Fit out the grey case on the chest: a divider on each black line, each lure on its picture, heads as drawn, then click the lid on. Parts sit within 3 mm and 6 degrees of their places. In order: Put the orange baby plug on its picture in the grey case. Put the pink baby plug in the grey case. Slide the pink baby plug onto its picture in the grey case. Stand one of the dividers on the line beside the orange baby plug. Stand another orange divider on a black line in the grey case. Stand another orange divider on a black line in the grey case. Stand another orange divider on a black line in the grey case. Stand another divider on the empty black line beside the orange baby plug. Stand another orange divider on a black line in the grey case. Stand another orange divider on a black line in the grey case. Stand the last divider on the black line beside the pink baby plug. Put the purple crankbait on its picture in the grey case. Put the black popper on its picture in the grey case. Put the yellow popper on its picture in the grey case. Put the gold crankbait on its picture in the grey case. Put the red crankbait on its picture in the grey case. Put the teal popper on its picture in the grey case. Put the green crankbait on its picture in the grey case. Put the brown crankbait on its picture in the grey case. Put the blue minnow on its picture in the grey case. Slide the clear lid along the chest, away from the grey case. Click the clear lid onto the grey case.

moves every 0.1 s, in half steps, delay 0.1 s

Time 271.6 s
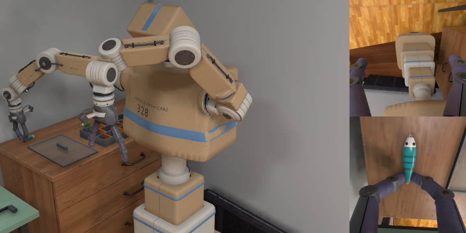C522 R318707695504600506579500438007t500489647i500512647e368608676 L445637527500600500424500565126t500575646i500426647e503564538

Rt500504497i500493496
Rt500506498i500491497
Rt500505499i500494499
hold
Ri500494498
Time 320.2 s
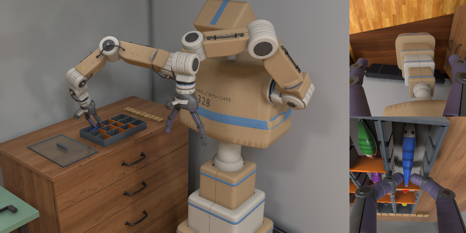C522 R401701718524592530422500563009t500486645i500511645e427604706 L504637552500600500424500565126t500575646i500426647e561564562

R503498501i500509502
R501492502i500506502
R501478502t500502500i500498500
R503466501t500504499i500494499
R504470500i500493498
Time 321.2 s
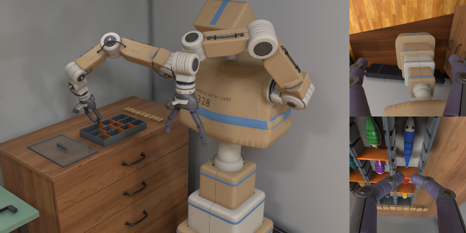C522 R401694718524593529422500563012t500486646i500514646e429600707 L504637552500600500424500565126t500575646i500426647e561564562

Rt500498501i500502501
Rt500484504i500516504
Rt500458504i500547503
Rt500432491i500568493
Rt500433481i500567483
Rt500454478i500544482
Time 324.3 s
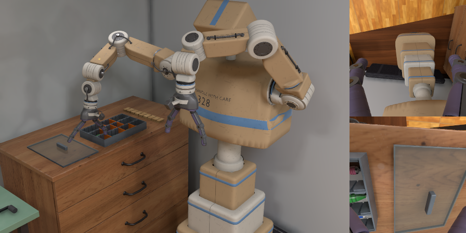C522 R400697671488598485437481425126t500399626i500602629e435601720 L504637552500600500424500565126t500575646i500426647e561564563

hold
R501516502
R500530500500502500500
R501530502
R504524502
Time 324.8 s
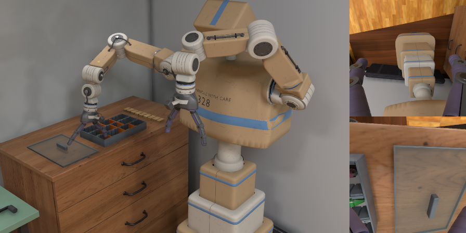C522 R399702671488598486436482426126t500399626i500602629e434604719 L503637552500600500424500565126t500575646i500426647e561564563

R506516501
R503512501
R500508500
R499504498
R500500496
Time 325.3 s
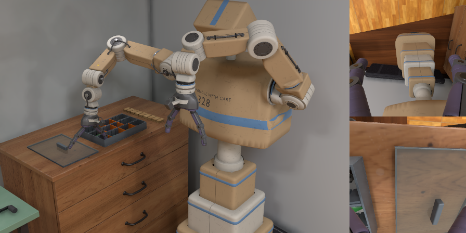C522 R399704671488598486436482426126t500398626i500602629e433606719 L504637552500600500424500565126t500575646i500426647e561564563

hold
R501494497
R500486500
R502468499
R502458499e508468502
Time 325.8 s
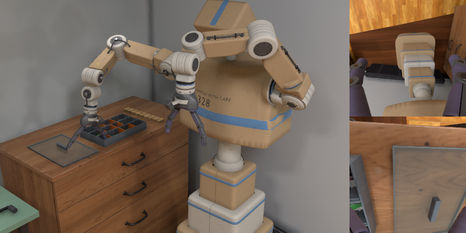C522 R399700670488598486436481426126t500399626i500602629e434604719 L504637552500600500424500565126t500575646i500426647e561564563

R503470501
hold
hold
hold
R510494524
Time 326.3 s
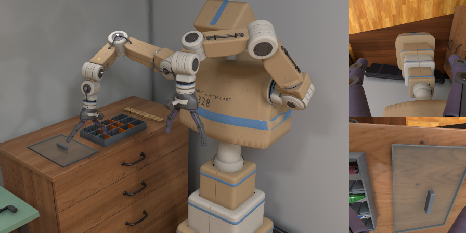C522 R399697670488598486436481426126t500399626i500602629e434601719 L504637552500600500424500565126t500575646i500426647e561564563

R517488550
R528488579e544440532
R535494601e553428528
R539500615e557438530
R537506609500500500500e549458526
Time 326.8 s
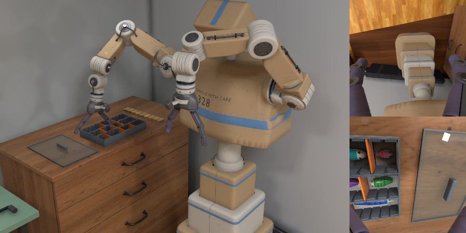C522 R406694692488598485436481426126t500399626i500602629e446588728 L504637552500600500424500565126t500575646i500426647e561564563

R529512588
R524516561
R513510532
hold
hold
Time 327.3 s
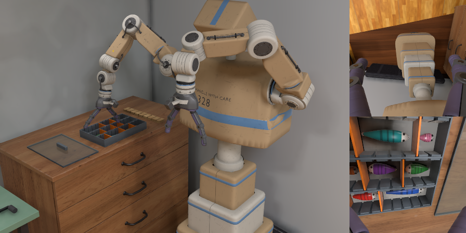C522 R410696706487598485436480426126t500399626i500602629e452584731 L504637552500600500424500565126t500575646i500426647e561564562

hold
R503518501
R503532501
R504532502
R507524503
R506518501
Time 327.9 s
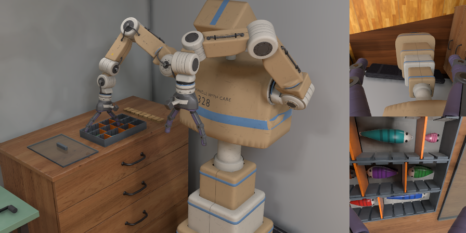C522 R410702706488598485436481426126t500399626i500602629e449589731 L504637552500600500424500565126t500575646i500426647e561564562

R503512501
R502508499
R499504498
R498502497
R497500495
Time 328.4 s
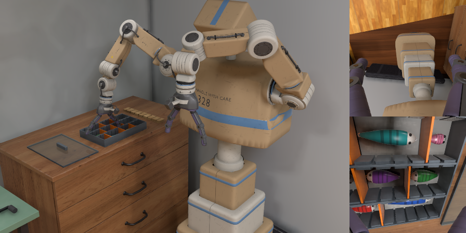C522 R410704706488598486436482426126t500398626i500602629e448590731 L504637552500600500424500565126t500575646i500426647e561564562

R500494496
R502486499
R502468499
R502458499500500500500
R503470501
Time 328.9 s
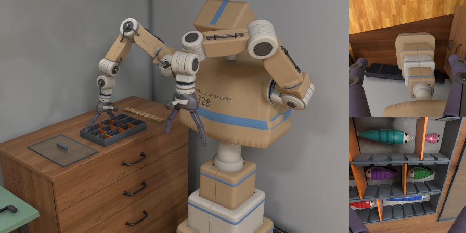C522 R410699706488598486436481426126t500399626i500602629e451586731 L504637552500600500424500565126t500575646i500426647e561564562

hold
hold
hold
R523480533490498469500
R544462562478494438500
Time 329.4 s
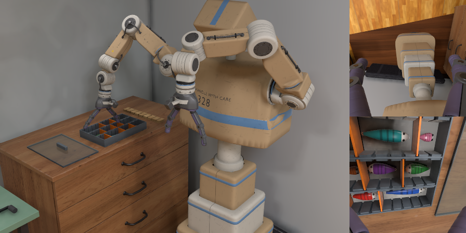C522 R411696706491598485436482425126t500399626i500602629e451584730 L504637552500600500424500565126t500575646i500426647e561564562

R548460569473492430500
R541472557476492439500
R524484535484496463500
hold
hold
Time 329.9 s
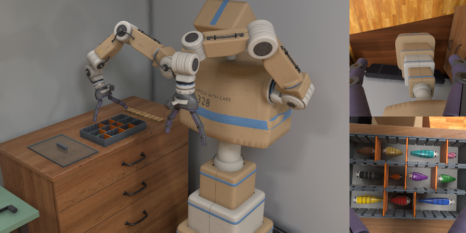C522 R421688720538587468435500424126t500399626i500602629e442591725 L503637552500600500424500565126t500575646i500426647e561564562

hold
R493500485505502508500
R480502468510504520500
R468510449513504532500
R459518434517504542500e527476514
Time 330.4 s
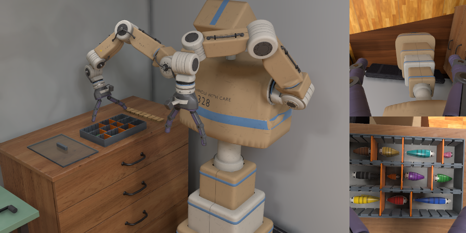C522 R416689714525593473434496425126t500399626i500602629e446587727 L504637552500600500424500565126t500575646i500426647e561564562

R452524427518506548500e517486508
R453526428515504547500
R465524444512502538500
R477522463509502525500
R488514481504502514500
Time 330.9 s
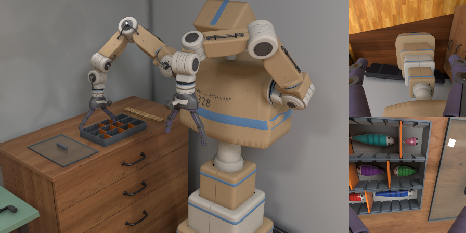C522 R405695698492598485436483425126t500399626i500602629e446588728 L504637552500600500424500565126t500575646i500426647e561564563

hold
hold
hold
hold
R503516501
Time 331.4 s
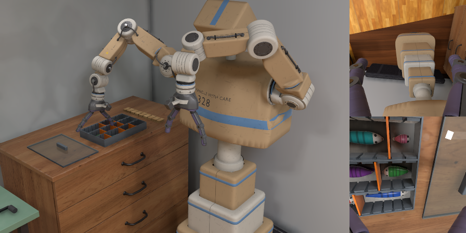C522 R403697697488598486436481426126t500399626i500602629e446589728 L504637552500600500424500565126t500575646i500426647e561564563

R504530502500498500500
R505528504
R506518506
R507512503
R503510501
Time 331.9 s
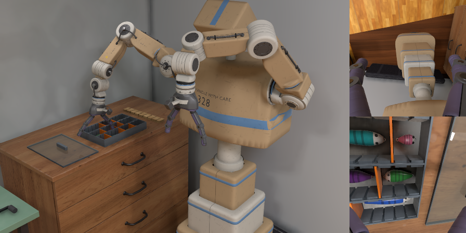C522 R404703698488598486436481425126t500399626i500602629e444592728 L504637552500600500424500565126t500575646i500426647e561564562

R502508499
R499502498
R498500497
R500500496
R501496497
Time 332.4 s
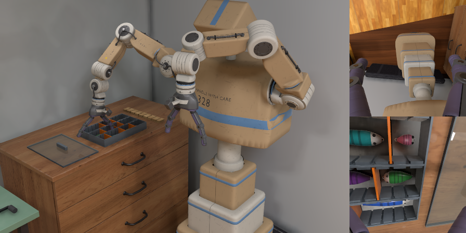C522 R403703697488598486436482425126t500398626i500602629e444593728 L504637552500600500424500565126t500575646i500426647e561564563

R502488499
R502474499
R503464501
R503476501
R503492501
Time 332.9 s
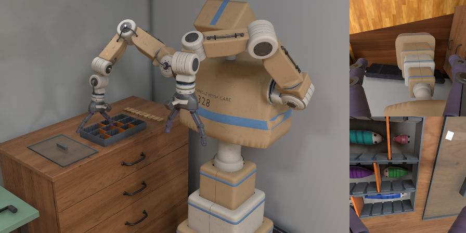C522 R403697697488598486436481425126t500399626i500602629e446589728 L504637552500600500424500565126t500575646i500426647e561564563

hold
hold
R507496512500484500500
R515490524500466500500
R522488536498448501500
R528492544498436501500
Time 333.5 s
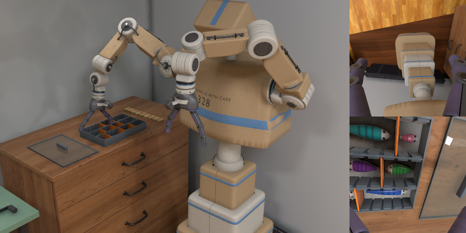C522 R405695700491598484450481415126t500399626i500602629e448585728 L504637552500600500424500565126t500575646i500426647e561564563

R531494549500428500500
R532494551500424500500
R534494550500424500500
R536494550500422500500
R537496548500424500500e492482476
